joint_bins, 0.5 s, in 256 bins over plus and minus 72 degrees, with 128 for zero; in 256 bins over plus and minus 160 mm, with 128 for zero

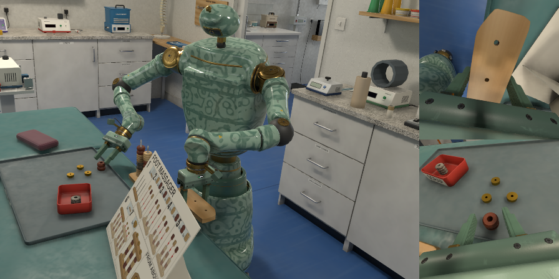R joints 39 58 -67 121 8 -71 -78, 515 -264 748, 82 -2 -57, 0 -100 2, 50. L joints 78 38 -71 77 105 -108 -40, 590 261 790, 0 0 -100, 93 -36 0, 68. Torso joints 236. Base. Camera 1511 901 1463, -78 -51 -37, -57 82 8

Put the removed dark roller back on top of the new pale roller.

127 126 127 123 123 131 129 116 128 128 128 128 128 128 128 146 128 128 128 128
